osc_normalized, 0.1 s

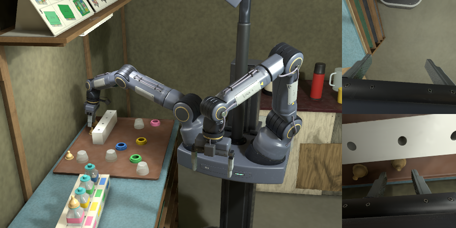R -97 -823 73, 4 -15 -99, 97 24 0, 50. L 445 15 280, 0 0 -100, 0 100 0, 110. Base. Camera 1516 304 988, -84 -34 -41, -37 93 -1

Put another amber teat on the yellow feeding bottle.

[0.002, -0.006, -0.050, 0.000, 0.000, 0.000, 0.09, 0.000, 0.000, 0.000, 0.000, 0.000, 0.000, -1.00, 0.000, 0.000, 0.000]
